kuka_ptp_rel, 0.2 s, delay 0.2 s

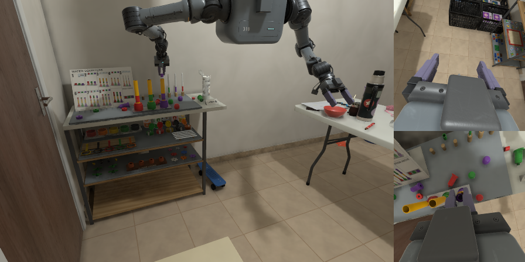R joints -44 80 -121 114 49 -25 -108, -414 -414 1084, -52 2 -85, 4 100 0, 19. L joints -47 42 -2 134 10 -38 36, 357 320 1024, 78 0 -62, 0 -100 0, 94. Torso joints 592. Base. Camera 1102 -636 1326, -87 27 -41, 30 95 0

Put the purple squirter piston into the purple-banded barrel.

R: PTP_REL {A1 1.07, A2 0.63, A3 0.65, A4 0.47, A5 -3.33, A6 -0.74, A7 0.87}
R: GRIP(0.0)
